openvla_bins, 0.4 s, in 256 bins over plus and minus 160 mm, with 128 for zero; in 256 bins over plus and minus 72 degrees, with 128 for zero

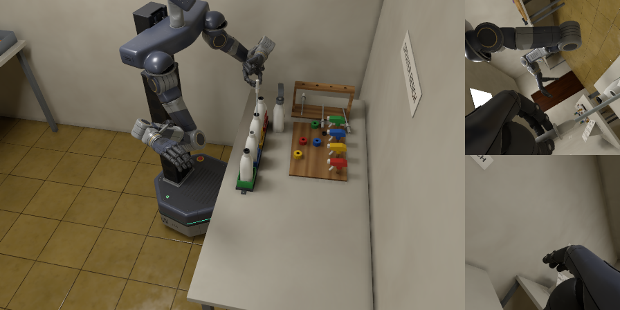R -175 39 1412, 56 83 7, 44 -22 -87, 96, tips 15 -12 123, 21 106 124, 4 106 125, -13 107 122, -28 104 102. L 104 -316 1681, 27 79 -55, 96 -22 16, 9, tips 15 -33 125, 24 -57 126, 6 -58 125, -10 -43 56, -22 -42 51. Base. Camera 1331, -3 -71 -71

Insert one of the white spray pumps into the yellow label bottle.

128 128 128 128 128 128 255 128 128 128 128 128 128 128 128 128 128 128 128 128 128 128 128 138 137 128 127 129 0 129 124 126 127 131 127 128 131 127 128 128 128 128 128 128 128 128 128
